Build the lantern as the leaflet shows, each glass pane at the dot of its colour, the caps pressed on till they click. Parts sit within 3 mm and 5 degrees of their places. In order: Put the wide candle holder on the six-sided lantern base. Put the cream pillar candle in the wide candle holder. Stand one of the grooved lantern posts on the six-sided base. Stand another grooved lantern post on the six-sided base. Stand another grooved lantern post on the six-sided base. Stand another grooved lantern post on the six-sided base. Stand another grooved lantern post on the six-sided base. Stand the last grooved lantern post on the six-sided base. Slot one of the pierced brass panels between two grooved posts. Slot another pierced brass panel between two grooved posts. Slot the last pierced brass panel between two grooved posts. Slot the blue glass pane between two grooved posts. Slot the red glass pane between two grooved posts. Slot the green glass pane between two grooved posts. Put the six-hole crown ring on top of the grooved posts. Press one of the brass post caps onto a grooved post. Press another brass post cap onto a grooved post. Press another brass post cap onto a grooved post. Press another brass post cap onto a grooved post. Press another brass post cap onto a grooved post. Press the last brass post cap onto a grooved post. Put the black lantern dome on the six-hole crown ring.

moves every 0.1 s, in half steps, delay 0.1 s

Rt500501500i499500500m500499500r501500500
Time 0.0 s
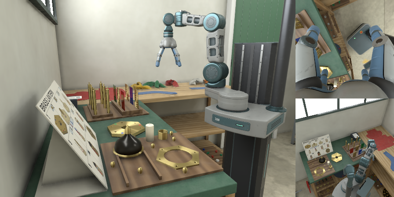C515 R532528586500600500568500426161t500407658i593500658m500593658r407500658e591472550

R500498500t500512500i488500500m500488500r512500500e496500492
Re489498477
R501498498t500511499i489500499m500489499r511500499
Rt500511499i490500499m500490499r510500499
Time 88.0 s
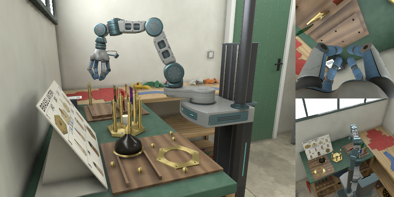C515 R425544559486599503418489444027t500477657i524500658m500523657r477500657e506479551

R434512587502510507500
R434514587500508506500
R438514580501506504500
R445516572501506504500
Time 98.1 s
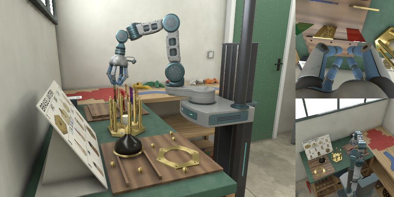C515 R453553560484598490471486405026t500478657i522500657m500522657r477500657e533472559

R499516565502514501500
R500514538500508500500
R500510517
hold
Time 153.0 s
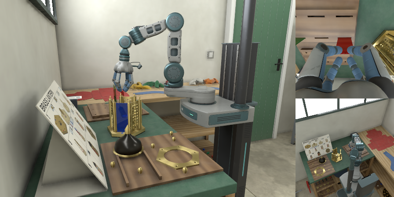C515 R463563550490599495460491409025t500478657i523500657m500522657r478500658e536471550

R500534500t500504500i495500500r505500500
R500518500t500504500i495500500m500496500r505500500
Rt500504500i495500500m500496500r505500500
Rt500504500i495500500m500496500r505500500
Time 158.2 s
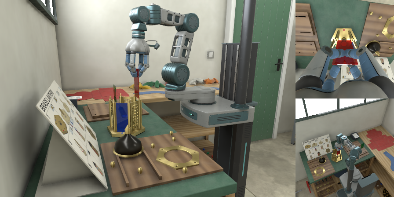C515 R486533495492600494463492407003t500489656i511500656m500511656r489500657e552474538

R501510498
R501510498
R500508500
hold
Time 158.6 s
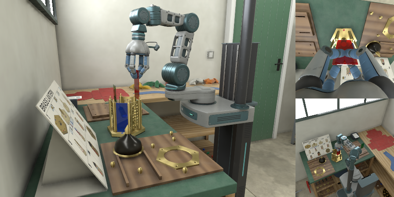C515 R486535495492600494463492407003t500489656i511500656m500511656r489500657e552474538

hold
R500512500
R500526500
R500544500
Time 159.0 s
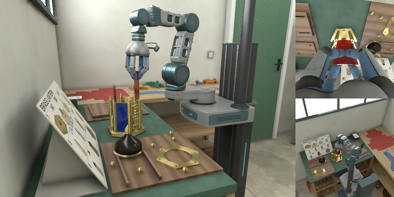C515 R486537495492600494463492407003t500489656i511500656m500511656r489500657e552474538

R500560500
R500568500
R500568500
R500568500500502500500
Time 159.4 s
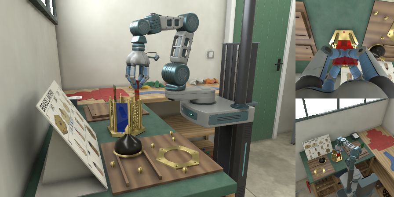C515 R486548495493600494463492407003t500489656i511500656m500511656r489500657e551473538

R502568501
R502558501
R500546500
R500532500
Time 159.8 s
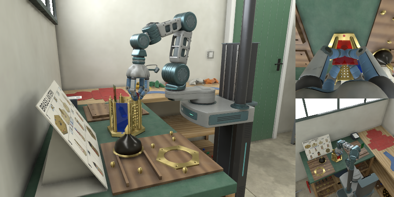C515 R487563495493600495463493408003t500489656i511500656m500511656r489500657e548473535

R500522500
R500516500
R500512500
R500508500
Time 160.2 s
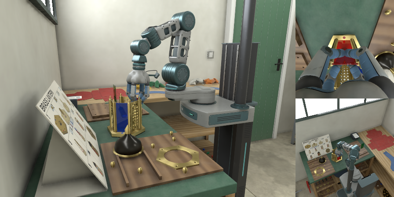C515 R486569495493600495463492408003t500489656i511500656m500511656r489500657e545472534

hold
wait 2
R500500500
hold
hold
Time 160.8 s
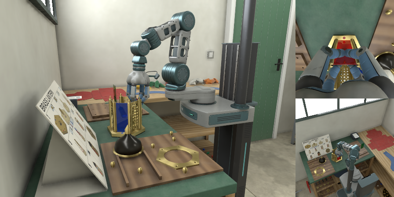C515 R487569495493600495463492408004t500488656i511500657m500512656r489500657e545472534

hold
Rt500521486i464499472m500466472r537499470
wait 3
Rt500515491i473499482m500474482r527499481
Rt500505498i492500496m500492496r509500496
Rt500499500i501500500m500501500r499500500
Rt500497500i503500500m500503500r497500500
Rt500496499i504500499m500504499r496500499
hold
Rt500497500i503500500m500503500r497500500
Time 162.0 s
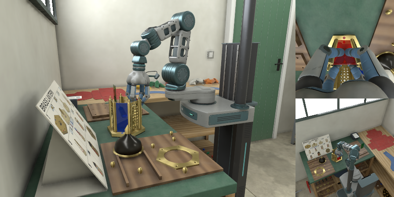C515 R486569495493600495463492408012t500485656i515500657m500515656r485500657e545472534

Rm500501500
R500496500i503500501m500501501r497500501
R500488500t500498501i503500500m500502501r497500500
R500474500t500497501i503500500m500503501r497500500
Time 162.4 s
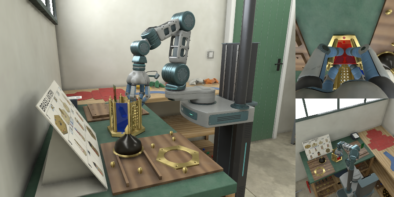C515 R486568495493600495463492408016t500483656i517500657m500517656r482500657e545472534

R500456500i502500500r498500500
R499442502t500496501i504500501m500504501r497500501
R495436509
R492440518
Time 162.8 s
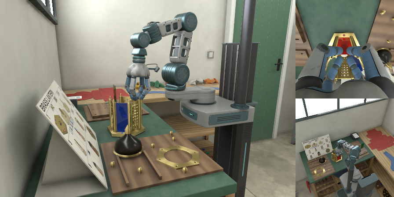C515 R486557495492600494463492408024t500478657i522500657m500521657r479500658e550473537

R485448537i501500500r498500500
R476458557501502498500
R467470577499504497500
R460482592499506497500
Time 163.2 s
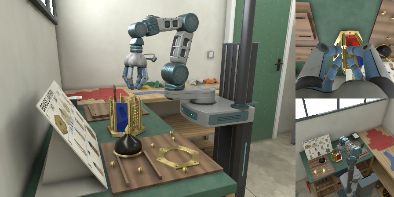C515 R483548504493600494462492408026t500478657i522500657m500522657r477500658e551474539

R457490599499504497500
R458494602499502497500
R459502600499502497500
R459508600
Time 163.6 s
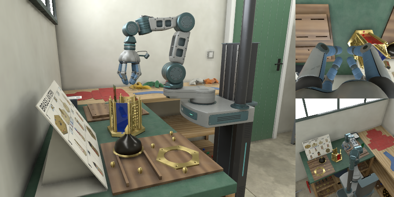C515 R474546525495600493459492409026t500478657i522500657m500522657r477500658e548473543

R457514599498502499500
R457518599498500499500
R458518598
R460514598498498499500
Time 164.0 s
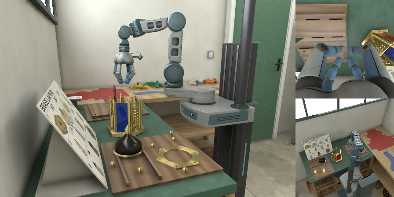C515 R465549547496600492459491409026t500478657i522500657m500522657r477500658e539471548

R459512600
R458512602498500499500
R457510599498500499500
R458508598
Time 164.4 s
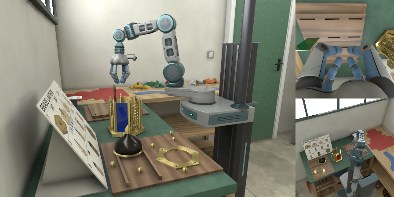C515 R455552571498599489460489409026t500478657i522500657m500522657r477500658e524473560

R459510600499498502500
R460512598499498502500
R462512591
R467514577500502500500
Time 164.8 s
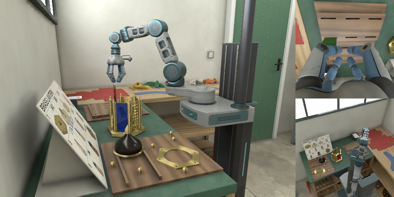C515 R448554589498599488461489409026t500478657i522500657m500522657r477500658e515477570

R477514553
R487512531499502502500
R494504513
hold
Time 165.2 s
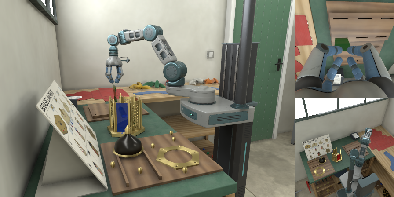C515 R443557599498599488460488409026t500478657i522500657m500522657r477500658e508483579

hold
hold
R500500500
R500502500
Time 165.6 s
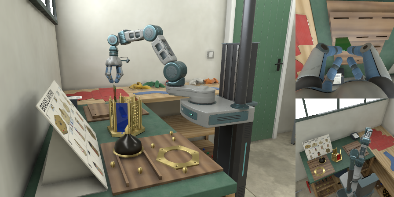C515 R443557599498599488460488409026t500478657i522500657m500522657r477500658e508483579

R500514500
R501530498
R501548498
R500558500t500505500i495500500m500495500r505500500
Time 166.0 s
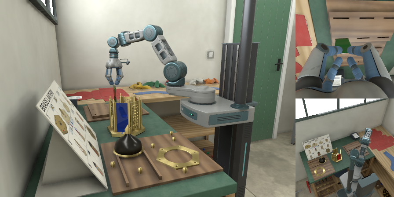C515 R443561599498599488460488409026t500478657i522500657m500522657r477500658e508483578

R500548500
R500532500t500505500i495500500m500495500r505500500
R500516500t500505500i495500500m500495500r505500500
R500506500t500505500i495500500m500495500r505500500
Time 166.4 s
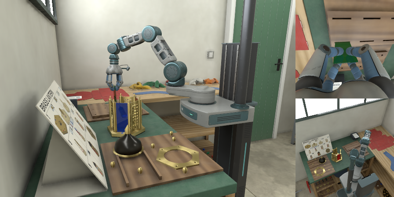C515 R443570599498599488460488409015t500483657i518500657m500517657r482500658e507484579

Rt500505500i495500500m500495500r505500500
Rt500505500i495500500m500495500r506500500
Rt500501499i498500499m500498499r502500499
Rt500511493i483500490m500482489r518500489
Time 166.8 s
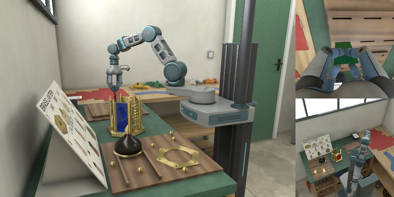C515 R443570599497599488460488409008t500487658i514500658m500514659r486500659e507484579

R500498500t500521486i470500478m500469477r531500477
R500486500t500526482i463500470m500462470r537500470
R500472500t500524484i465500472r535500472
R500462500m500465472
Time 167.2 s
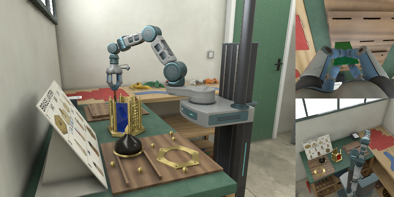C515 R443568599498599488460488409003t500489656i511500656m500511656r489500656e507484578

R501460496
R503464480500504500500
R507466462500508500500
R511462436501514498500
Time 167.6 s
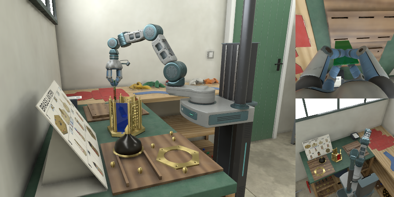C515 R444560595497599489457488410003t500489656i511500656m500511656r489500656e510481575

R516454417501520498500
R517452402503524499500
R518452400503528499500
R518454398501532498500
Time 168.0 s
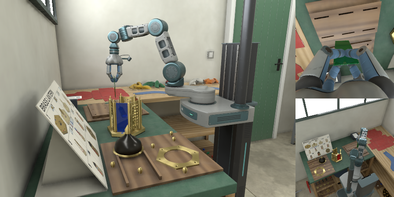C515 R447551579496599491445490417003t500489656i511500656m500511656r489500656e516476566

R518454398501534498500
R519458396501536498500
R517460396500536500500
R518466394498536499500
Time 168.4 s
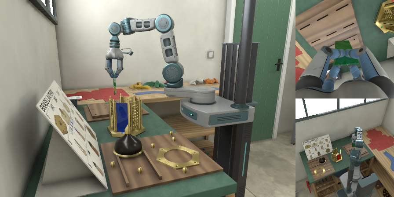C515 R451541554494600493423491437003t500489656i511500656m500511656r489500656e526472550

R516472393498538499500
R518474392500538500500
R518472392500536500500
R520470393500534500500
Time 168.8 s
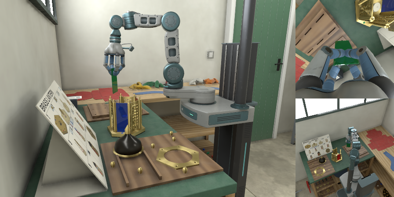C515 R455535531491599495409490460003t500489656i511500656m500511656r489500656e532471539

R520472393498532499500
R518472392497528501500
R519474396499524502500
R516482410500518500500
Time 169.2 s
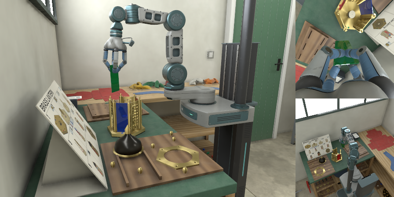C515 R458529512490599496403489479003t500489656i511500656m500511656r489500656e534471533

R515490427500512500500
R506500458500506500500
R503504480500504500500
R499504496
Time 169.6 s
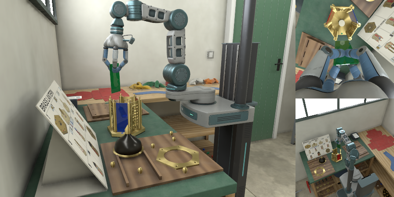C515 R461528498490599497401489487003t500489656i511500656m500511656r489500656e535471525

R500502500
hold
hold
R499506502497500503500
R501512503496500505500
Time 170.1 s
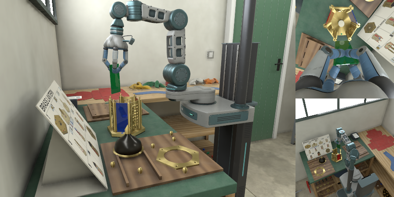C515 R461528498490599497401490487003t500489656i511500656m500511656r489500656e535471525

R501520503
R500524500
R500518500
hold
